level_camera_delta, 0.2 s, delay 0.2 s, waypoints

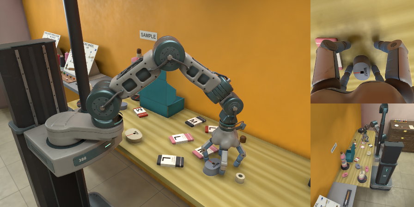R 263 613 718, 0 100 0, -22 0 -97, 92, tips 0 -55 157, 56 0 158, 0 57 158, -56 0 158. Base. Camera 634, 0 44 90, 100 1 0

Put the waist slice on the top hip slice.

R500501501500500500478t500515500i484500499m500491500r509500500 B500500500
